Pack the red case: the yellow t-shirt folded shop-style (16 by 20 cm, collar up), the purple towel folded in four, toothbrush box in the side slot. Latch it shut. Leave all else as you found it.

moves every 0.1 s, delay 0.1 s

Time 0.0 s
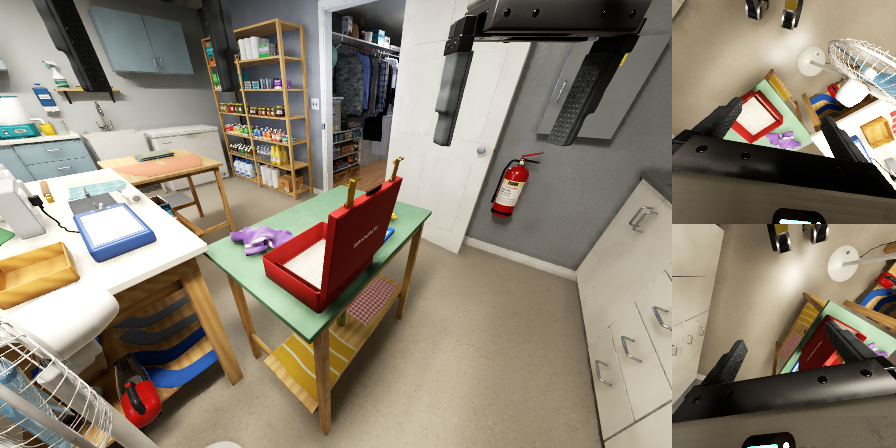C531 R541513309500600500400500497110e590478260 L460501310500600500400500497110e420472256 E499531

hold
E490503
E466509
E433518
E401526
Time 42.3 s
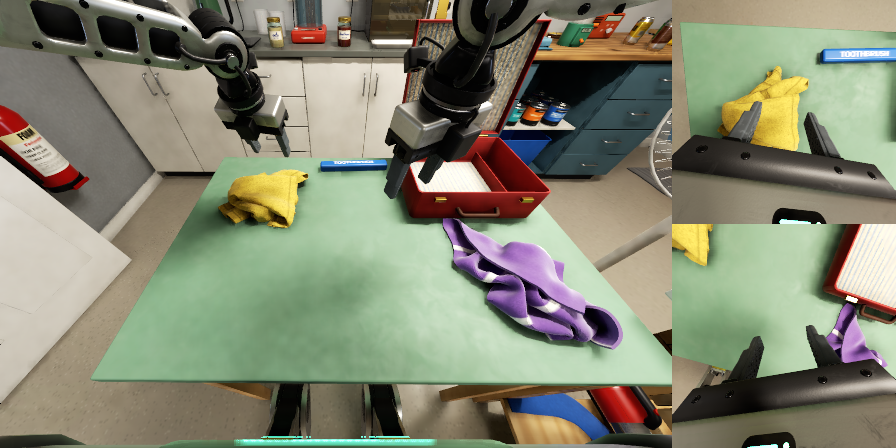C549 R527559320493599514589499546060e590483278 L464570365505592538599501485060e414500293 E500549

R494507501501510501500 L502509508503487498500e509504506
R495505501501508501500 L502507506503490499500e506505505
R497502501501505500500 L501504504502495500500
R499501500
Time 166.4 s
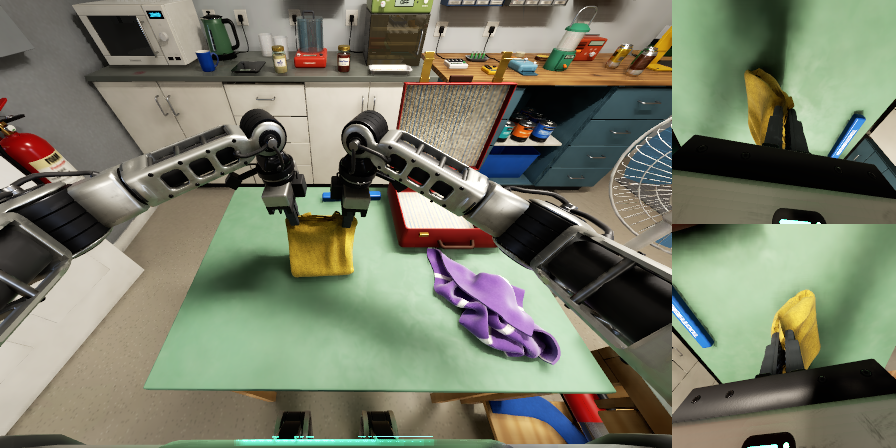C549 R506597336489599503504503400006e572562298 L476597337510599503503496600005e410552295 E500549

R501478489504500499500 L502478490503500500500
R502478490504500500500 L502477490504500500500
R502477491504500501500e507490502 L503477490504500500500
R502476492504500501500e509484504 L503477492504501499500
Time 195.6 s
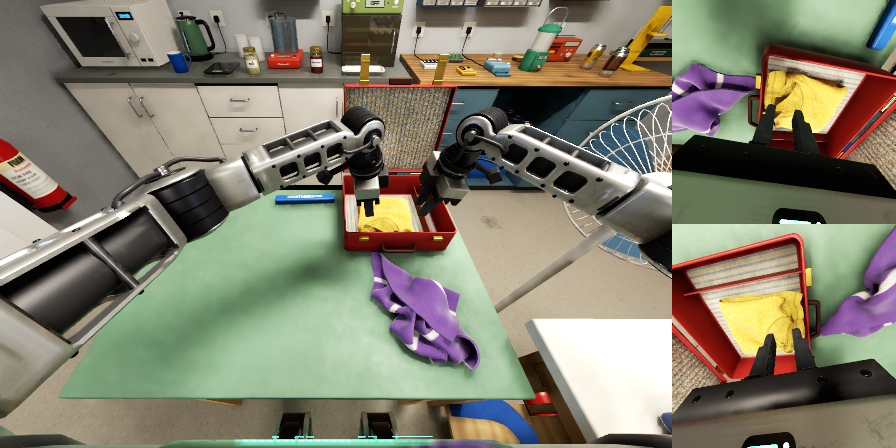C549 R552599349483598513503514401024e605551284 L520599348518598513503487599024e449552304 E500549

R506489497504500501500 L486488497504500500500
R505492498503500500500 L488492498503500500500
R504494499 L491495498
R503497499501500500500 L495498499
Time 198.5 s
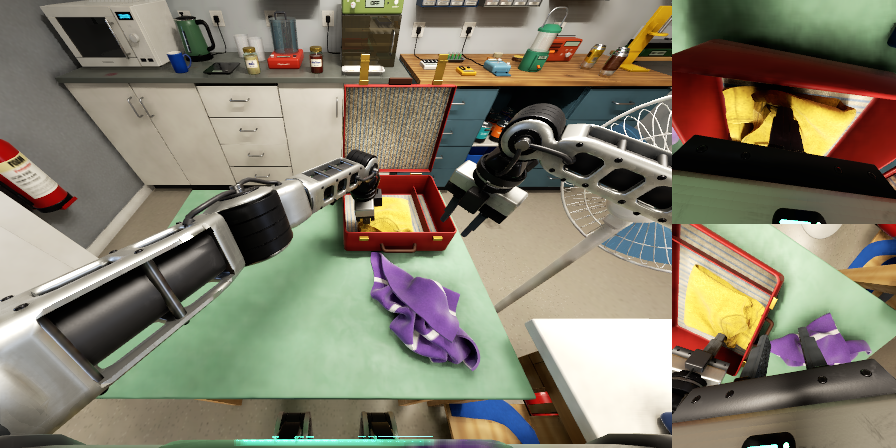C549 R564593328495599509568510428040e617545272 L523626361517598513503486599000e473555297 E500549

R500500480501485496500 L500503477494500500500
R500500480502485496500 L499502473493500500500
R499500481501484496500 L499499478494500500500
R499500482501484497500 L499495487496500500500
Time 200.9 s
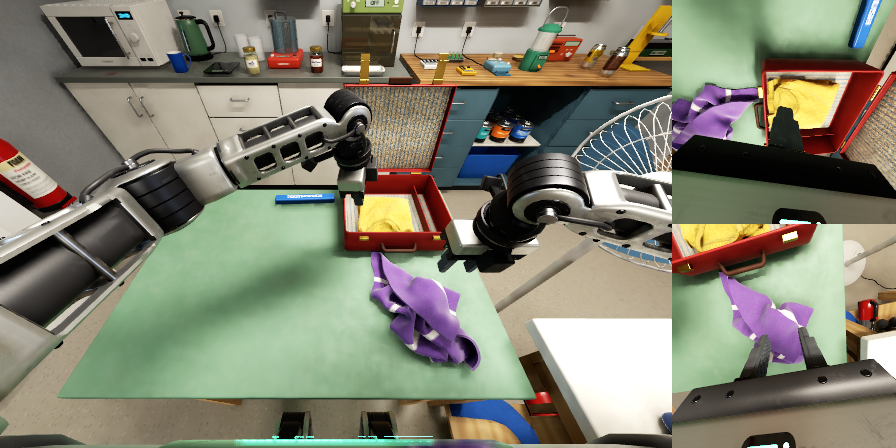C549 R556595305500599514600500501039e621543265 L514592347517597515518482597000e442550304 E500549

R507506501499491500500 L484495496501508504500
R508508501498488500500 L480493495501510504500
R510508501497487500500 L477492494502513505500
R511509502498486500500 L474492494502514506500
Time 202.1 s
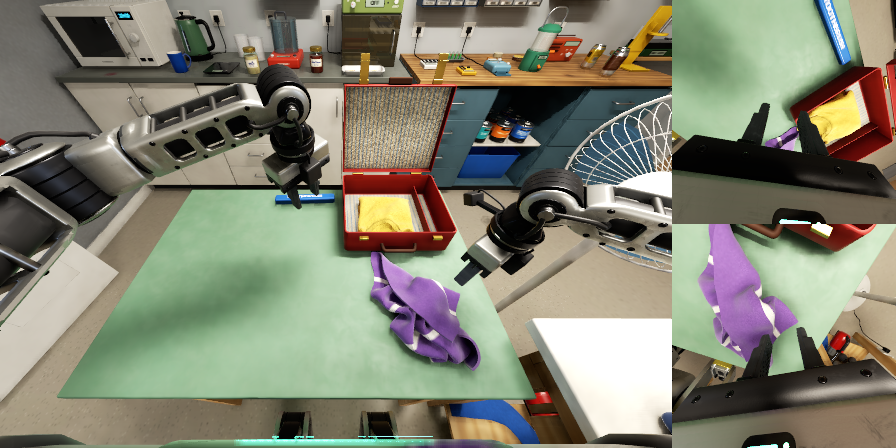C549 R567607306494600500579505561036e624543258 L481583340501599517574488566040e416543300 E500549

R503510500499488500500 L473495495502515505500
R503509500499489500500 L473495496502515504500
R503509500499490500500 L472495496502515503500
R502509500499490500500 L472496496501515503500
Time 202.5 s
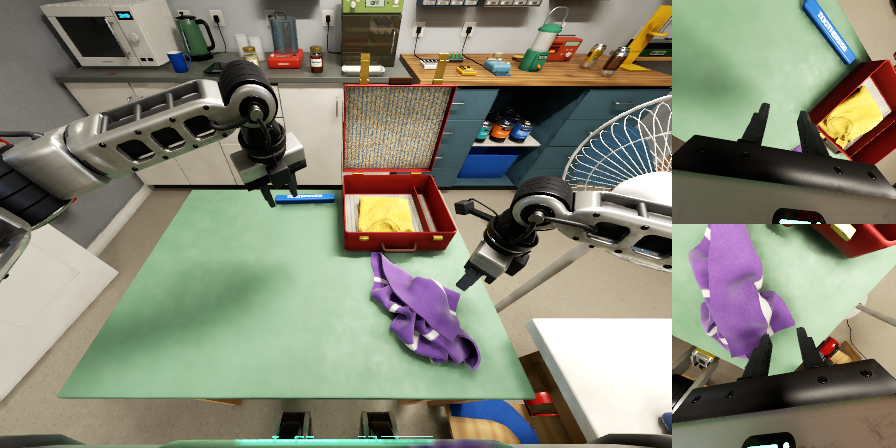C549 R569611306494600497568506573036e624544259 L470581338499598520587491549040e408541297 E500549

R502509500499490500500 L472496496501515504500
R502510500499490499500 L473496496502515504500
R502510500499490499500 L474497496502515503500
R501510500499490500500 L475497497502515503500
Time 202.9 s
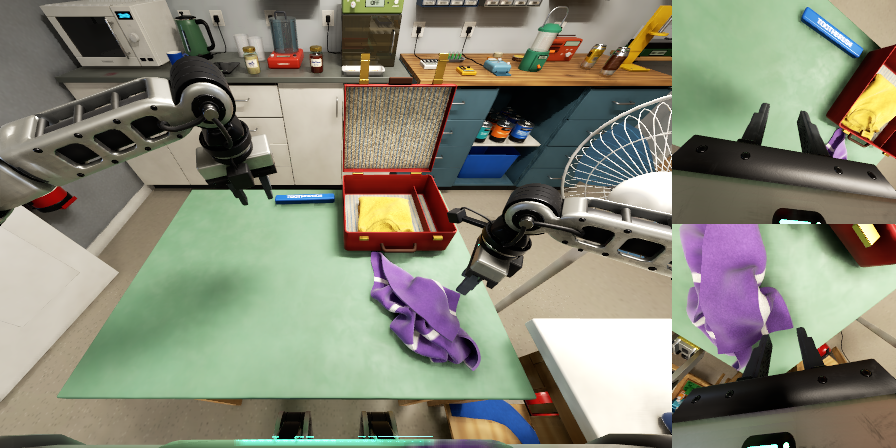C549 R570615306496600495555507583036e623546260 L456579336499597524597495524040e395539288 E500549

R501510500499490500500 L476497496502516504500
R501510499499490500500 L478497496502516504500
R501510499499492500500 L481497497502515502500
R501510500500495500500 L483497497503514501500
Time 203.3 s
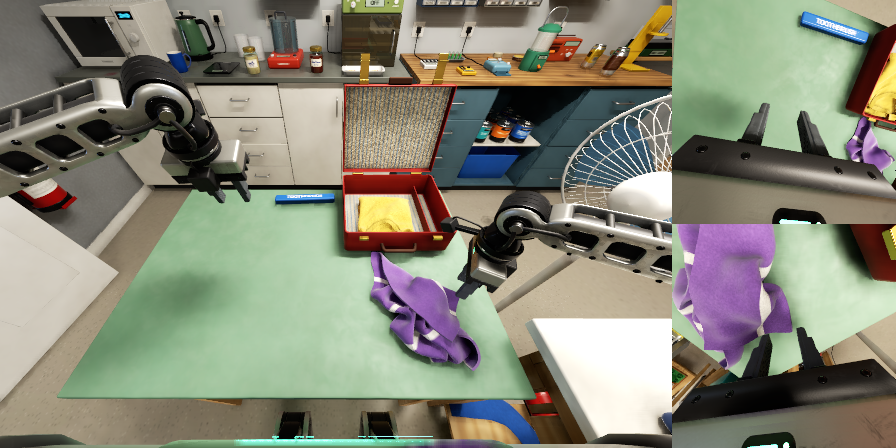C549 R570620306496600492542508590036e622547261 L447578334501596527600499500040e387538280 E500549

R500510500500498500500 L485497497505514500500
R500511500 L486496497506515499500
R500511500 L487497497506515499500
R500511499 L488497497506514499500
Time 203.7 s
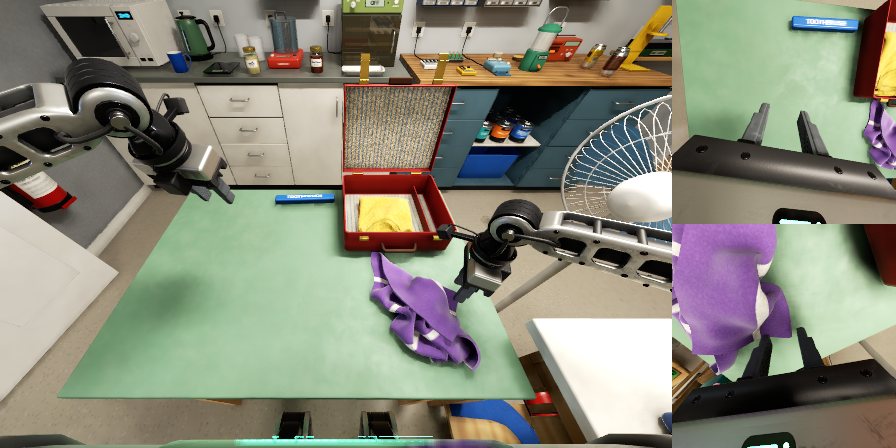C549 R570625306497600492541508591036e621549262 L440576333508594534597499478040e380537270 E500549

R499510499 L490497497505513499500
R499509500 L492498498504512499500
R500507500e499499503 L495499499504510499500
R500505500 L497499499503507499500
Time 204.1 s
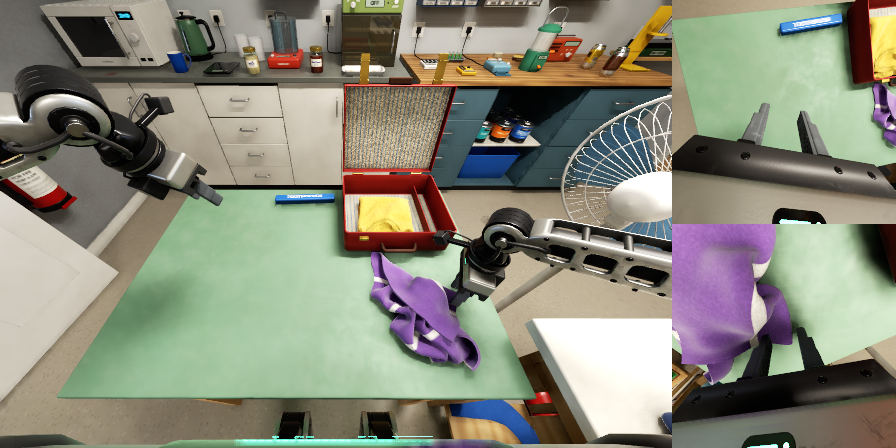C549 R570629305497600492541509591036e621550262 L437575332516591538592500460040e376536262 E500549

R500502500
hold
L500500500
hold
R500501500
R500504500
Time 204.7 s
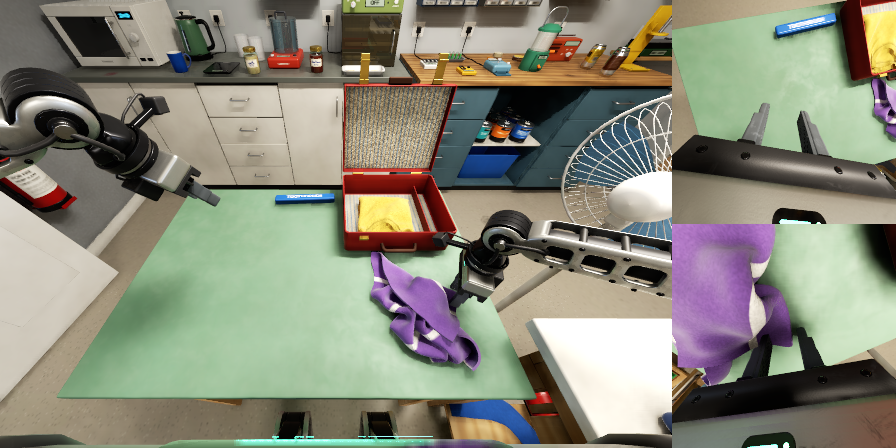C549 R570629305497600492541508591036e621550263 L436575332518590539591500458040e375536261 E500549

R500507500
R500508500
R500508500
R500507500
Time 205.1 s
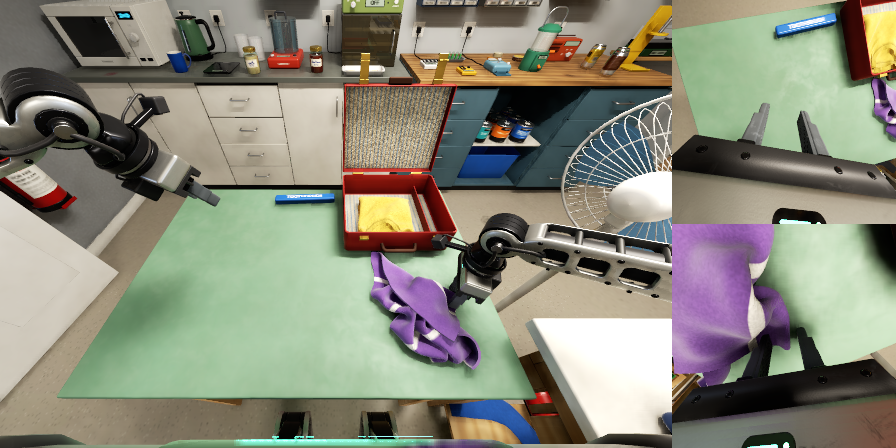C549 R570632306497600492541508591036e620551263 L436575332518590539591500458040e376536261 E500549

R500505500
R500503500
hold
R500503500
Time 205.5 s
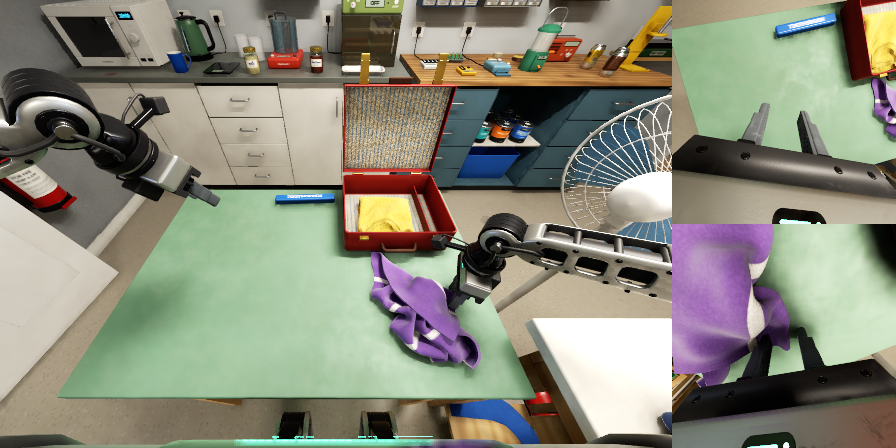C549 R570631306496600492541509591036e620551263 L436575332518590539591500458040e376536261 E500549

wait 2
R500503500500500500492
hold
R500502500
R501502501501500500492
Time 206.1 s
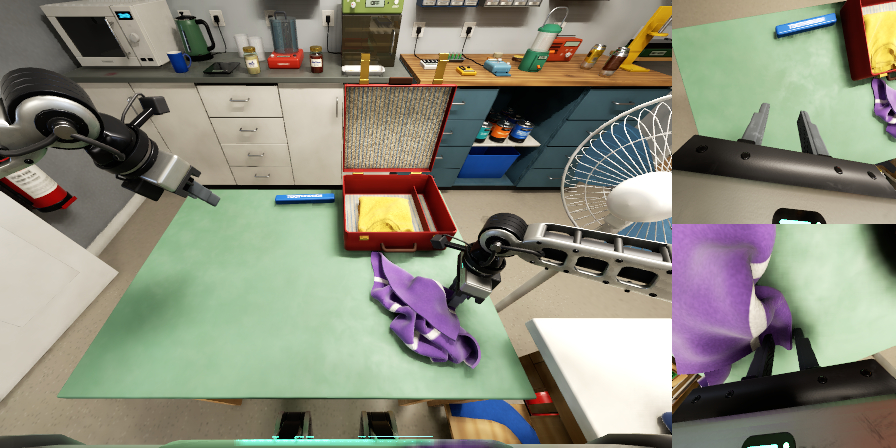C549 R570631305496600491540510591028e620551263 L436575332518590539591500458040e376536261 E500549

hold
R501503501501500499492
hold
R500503500500500500494
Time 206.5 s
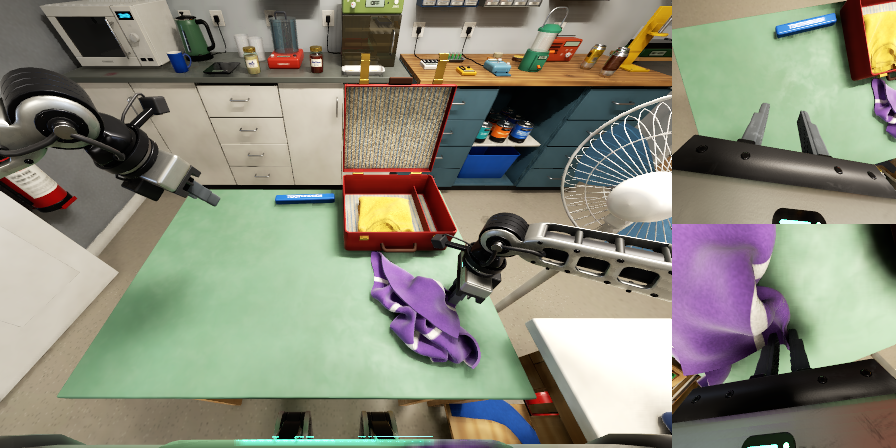C549 R570631306496600492540509591015e620551263 L436575332518590539591500458040e376536261 E500549

hold
R500503499500500500496
hold
R500503498
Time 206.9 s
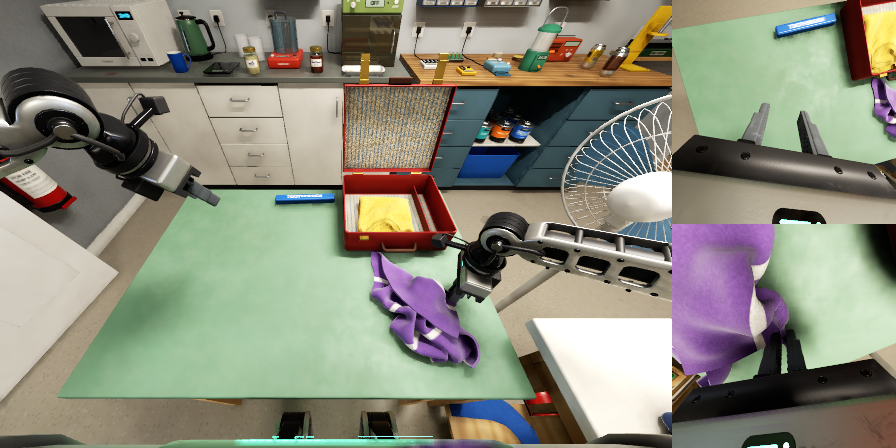C549 R570631306496600493540508591009e620551263 L436575332518590539591500458040e376536261 E500549

hold
R500503499499500500497
R500503499499500500497
hold
hold
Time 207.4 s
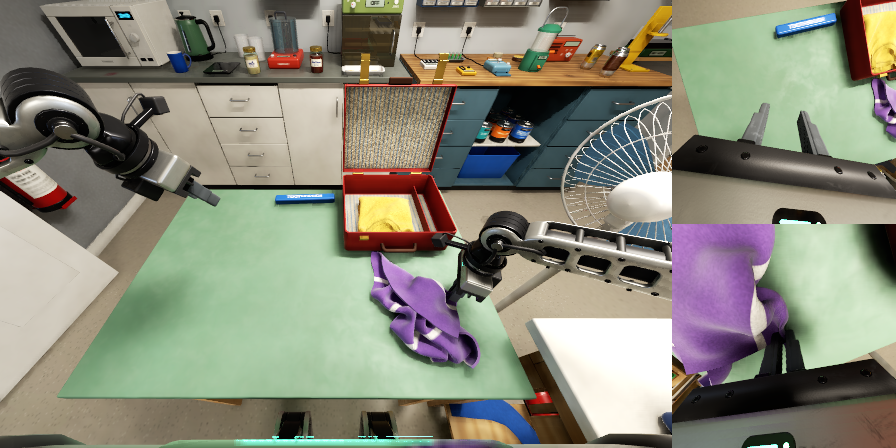C549 R570630306496600492540509591007e620551263 L436575332518590539591500458040e376536261 E500549

R500496498501500500497
R499488496501500501500
R498479497502500502500
R496469497503500503500
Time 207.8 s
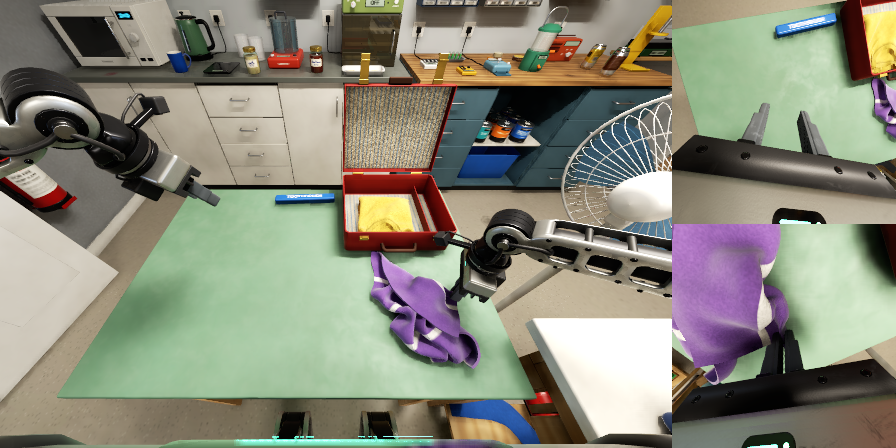C549 R569625305495600494540508591005e622548261 L436575332518590539591500458040e375536261 E500549

R494462496503500503497
R493460496503500503500
R492459497503500503500
R491459497502499504500
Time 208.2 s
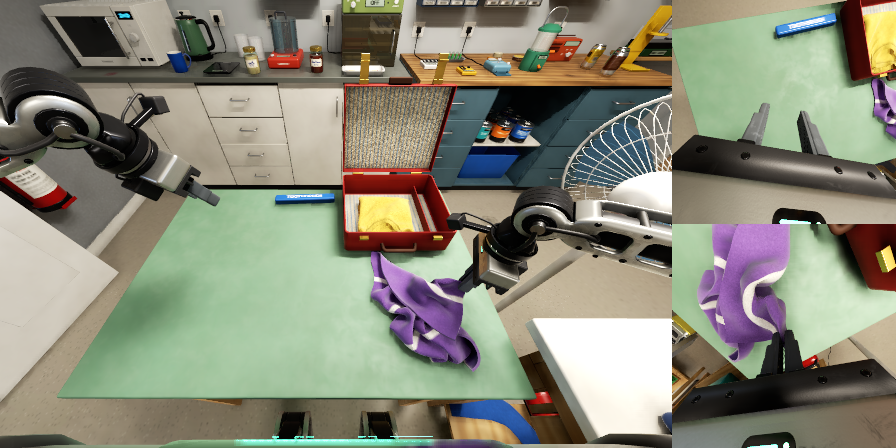C549 R567610303491600499540505592005e624543257 L436575332518590539591500458040e375536261 E500549

R489460498502498504500
R487460498503498504500
R486460498503499504500
R485460499502499504500
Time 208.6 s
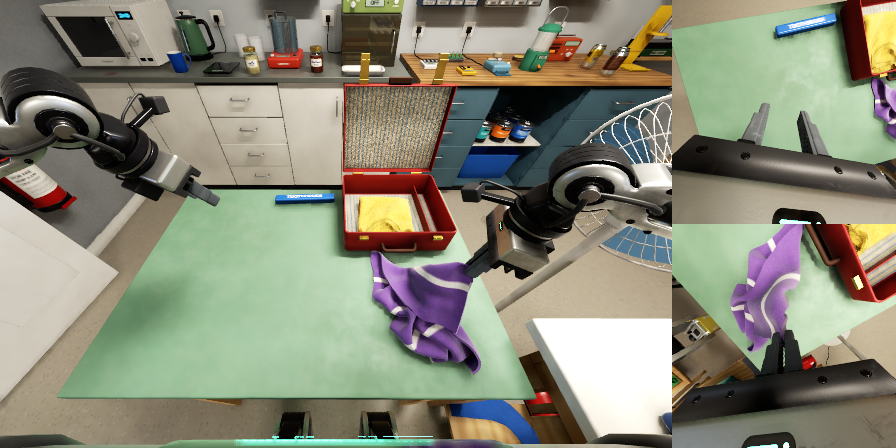C549 R562592302485599503538503593005e626539255 L436575332518590539591500458040e375536261 E500549

R483460500502498504500
R482461499503498503500e498490511
R482461499503498503500
R481462500503498504500
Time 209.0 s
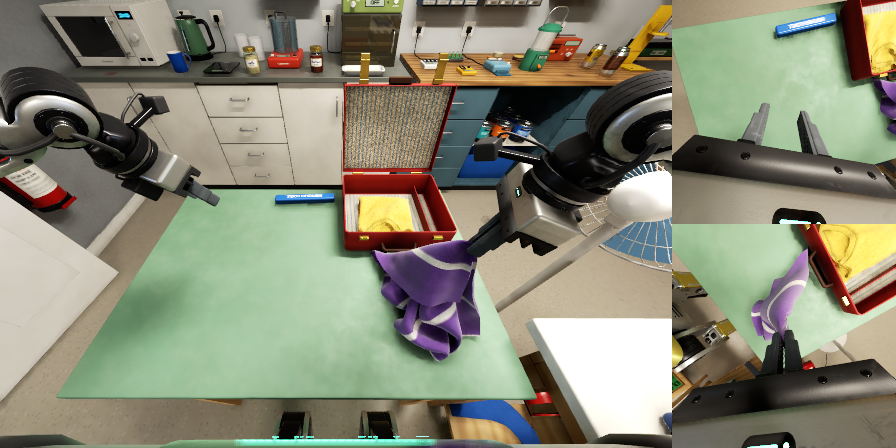C549 R553571302479598507535501594005e624533260 L436575332518590539591500458040e375536261 E500549

R481462501502498504500
R481462501501497504500
R480463502501496504500
R479463503501496504500
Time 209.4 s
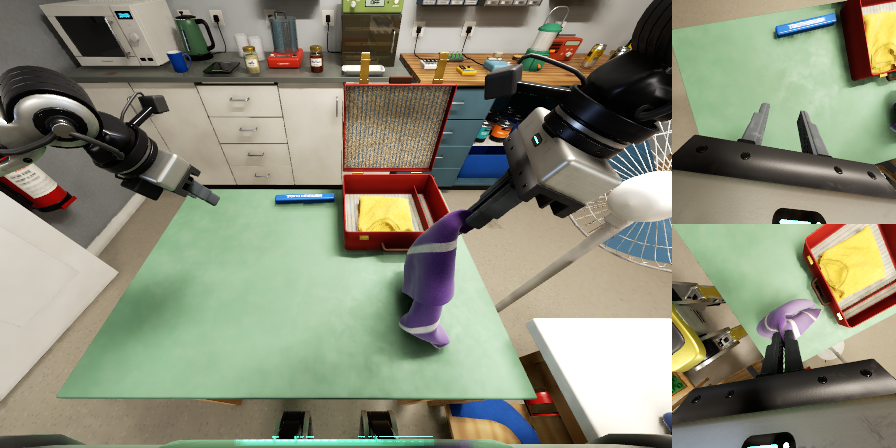C549 R545555302473596509531500595005e620529270 L436575332518590539591500458040e375536261 E500549

R478462504501496504500
R477463505501496504500
R476463506501496504500
R476464507501496504500
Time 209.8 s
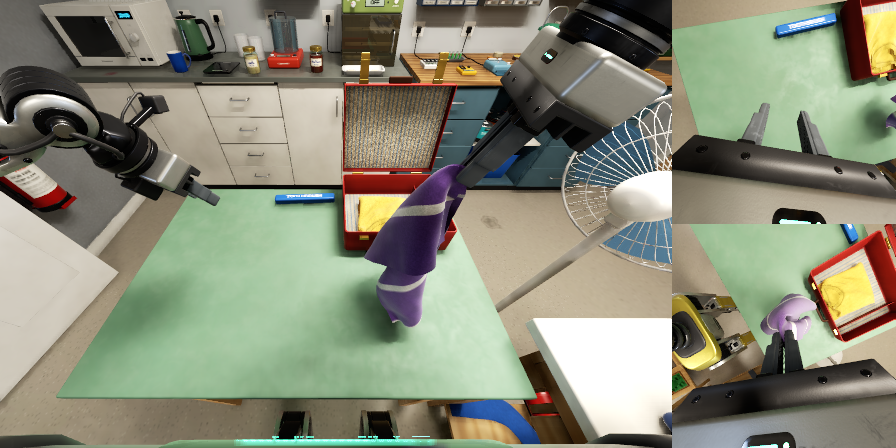C549 R536540304468594508527501596005e614525278 L436575332518590539591500458040e375536261 E500549

R475465507501496504500
R474466507501496504500e477479518
R473467508502496504500
R472469507502496504500
